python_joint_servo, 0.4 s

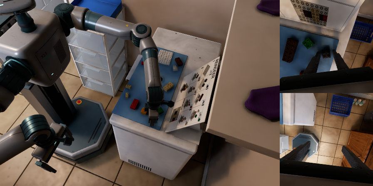R joints 131 78 -112 132 -72 98 -127, 393 -408 1082, 0 0 -100, 0 -100 0, 128. L joints 89 6 -101 72 92 -79 85, 673 -33 879, 0 0 -100, 34 -94 0, 50. Torso joints 705. Base. Camera 768 -540 1927, -17 52 -84, 94 34 1
right.servo_j([2.285, 1.369, -1.961, 2.303, -1.262, 1.711, -2.214])
right.gripper.move(0.128)
left.servo_j([1.550, 0.110, -1.770, 1.250, 1.608, -1.371, 1.483])
left.gripper.move(0.050)
torso.move(0.705)
base.move(0.000, 0.000, 0.000)

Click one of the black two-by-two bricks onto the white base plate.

left.servo_j([1.549, 0.110, -1.769, 1.248, 1.610, -1.374, 1.481])
left.gripper.move(0.000)
base.move(0.000, 0.000, -0.001)
